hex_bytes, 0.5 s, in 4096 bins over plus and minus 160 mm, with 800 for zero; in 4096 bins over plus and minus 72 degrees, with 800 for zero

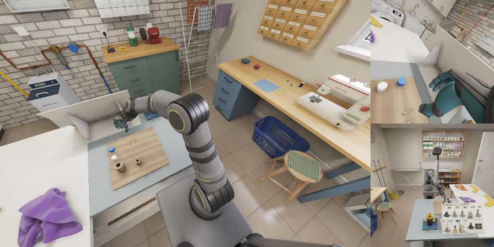R -338 542 417, -13 98 -13, -89 -5 46, 40, tips 12 13 105, 18 66 105, 3 66 106. Base. Head -26 50. Camera 695, 0 77 64, 100 0 0

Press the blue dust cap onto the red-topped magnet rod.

A8CA6BC0C85388E61179B800800800801811800800800800800800800800800
